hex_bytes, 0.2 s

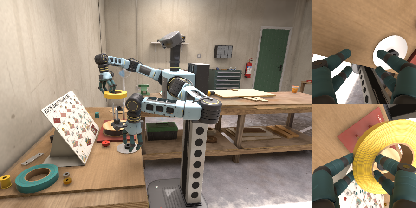R -316 255 1240, 18 98 -7, 90 -20 -40, 28, tips 19 -21 130, 19 23 131, -19 24 131, -19 -22 130. L -109 414 800, -11 98 18, -51 -21 84, 44, tips 18 30 131, 19 -30 131, -19 -30 131, -19 30 131. Base. Camera 1322, 0 26 97, 100 -2 0

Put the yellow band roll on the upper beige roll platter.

6519C98B38007959DAE078008008008008008008008008008008008008017FB8018008008009AF800800800800800800800800800800800800800800800
